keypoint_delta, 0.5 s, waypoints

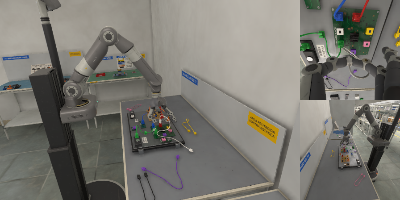R 34 601 1130, 8 98 -17, 99 -5 16, 9, tips 0 -19 157, 30 95 176, 0 14 159, -30 95 176. Base. Camera 739, -2 36 93, 100 6 0

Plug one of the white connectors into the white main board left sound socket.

R469541543502499495484501493t500521486i500500500m500466474r500500500 B500500500
